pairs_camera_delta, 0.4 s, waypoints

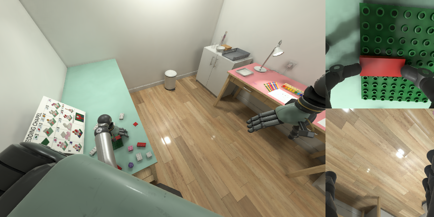R 448 92 449, 0 66 75, -94 -26 22, 126, tips 0 -75 145, 23 74 147, 0 74 147, -23 74 147. L -354 227 839, 0 66 75, -89 34 -30, 52, tips 0 38 134, 23 -78 145, 0 -32 133, -23 -78 145. Base. Head 20 49. Camera 799, 0 -66 -75

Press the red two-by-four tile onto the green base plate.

R: position x=+0 y=+0 z=+0 rotation rx=+0.0 ry=+0.0 rz=+0.1 | L: position x=+0 y=-3 z=-3 rotation rx=+0.0 ry=+0.1 rz=-0.1 grip=+8 thumb thumb_x=+0 thumb_y=+3 thumb_z=+5 index index_x=+0 index_y=-4 index_z=-2 middle middle_x=+0 middle_y=-5 middle_z=+7 ring ring_x=+0 ring_y=-3 ring_z=-1 | base forward=+0 left=+0 turn_left=+0.0
